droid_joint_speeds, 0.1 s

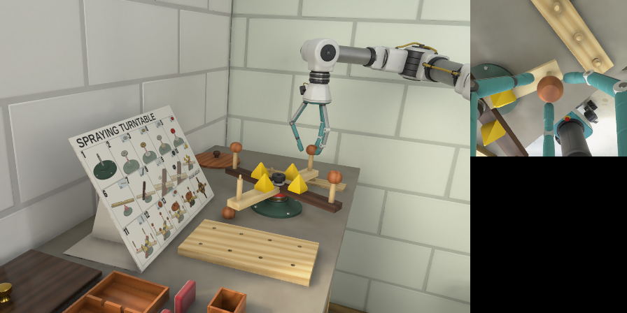R joints 107 63 -97 100 -84 93 22, 513 -295 945, 0 0 -100, -97 -26 0, 47, tips 0 -30 199, 26 15 200, -25 15 199. Torso joints 289. Base. Camera 324 855 1270, 34 -89 -30, -93 -37 5

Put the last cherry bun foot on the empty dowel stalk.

[0.12, -0.18, 0.10, -0.10, 0.12, 0.19, 0.22, 0.69, 0.000, -0.040, 0.005, 0.035, 0.019, 0.000, -0.034, 0.019, 0.005, 0.000, 0.000, 0.000, 0.00]
